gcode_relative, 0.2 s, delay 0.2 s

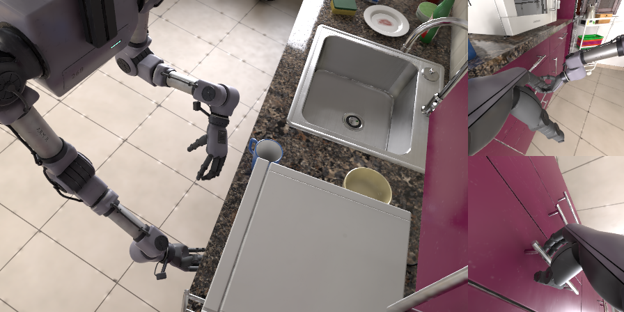R 506 -51 655, 78 62 9, 7 6 -100, 43, tips 15 17 125, 23 75 126, 5 75 126, -14 80 123, -34 77 111. L 307 120 834, -30 -44 -85, -82 57 0, 93, tips 16 7 125, 25 -101 126, 5 -101 126, -16 -101 122, -39 -98 105. Base. Camera 651 -472 1943, -20 52 -83, 82 55 14

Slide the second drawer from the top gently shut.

T1 G91 G1 X-10.5 Y-6.1 Z-0.5 A0.0 B0.0 C0.0 S60.5
T2 G91 G1 X0.0 Y0.0 Z0.0 A0.0 B0.0 C0.0 S94.0
